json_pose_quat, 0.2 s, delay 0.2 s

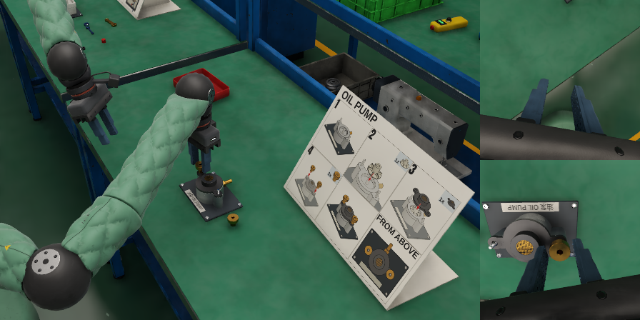R 816 -317 76, 0 0 -100, -37 93 0, 34. L 618 -197 136, 26 -21 -94, -62 -78 0, 32. Camera 536 -1366 966, 27 73 -63, 94 -35 -1
{"right": {"position": [0.816, -0.317, 0.076], "rotation": [0.001, -0.189, 0.982, 0.001], "gripper": 0.034}, "left": {"position": [0.618, -0.197, 0.136], "rotation": [0.056, 0.930, -0.326, 0.161], "gripper": 0.032}}

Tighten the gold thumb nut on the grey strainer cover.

{"right": {"position": [0.817, -0.316, 0.076], "rotation": [-0.001, -0.189, 0.982, -0.002], "gripper": 0.000}}
